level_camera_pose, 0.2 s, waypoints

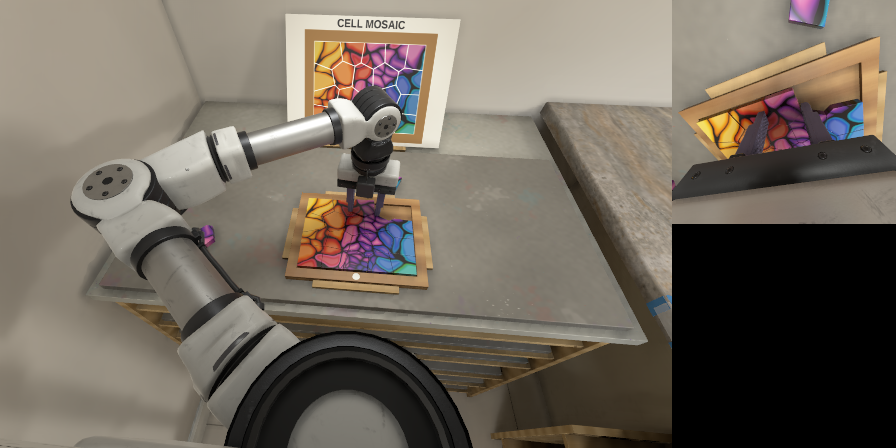R 61 496 419, 0 100 0, 98 0 -20, 47. Base. Head 5 53. Camera 548, 0 80 60, 100 0 0
R515624355500600500598500480047 B500500500 E500500

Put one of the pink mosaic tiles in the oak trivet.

R515624355500600500598500480062 E499500
